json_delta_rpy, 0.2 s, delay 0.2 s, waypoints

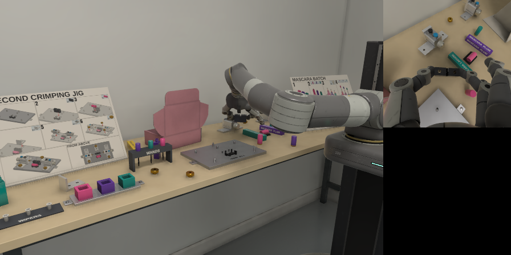R 149 -513 964, -53 -43 -73, -68 73 7, 50, tips 0 -39 176, 30 94 176, 0 34 178, -30 95 176. Base. Camera 1120 454 1283, -56 -78 -27, -81 58 0

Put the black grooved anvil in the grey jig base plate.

{"arm": {"position": {"x": 73.6, "y": 49.0, "z": -3.3}, "rotation": {"roll": 0.5, "pitch": -0.4, "yaw": 16.8}, "grip": 0.23, "thumb": {"thumb_x": 0.0, "thumb_y": 16.3, "thumb_z": -3.6}, "index": {"index_x": 0.0, "index_y": 0.1, "index_z": -0.1}, "middle": {"middle_x": 0.0, "middle_y": -23.9, "middle_z": -6.9}, "ring": {"ring_x": 0.0, "ring_y": -1.1, "ring_z": 0.4}}}
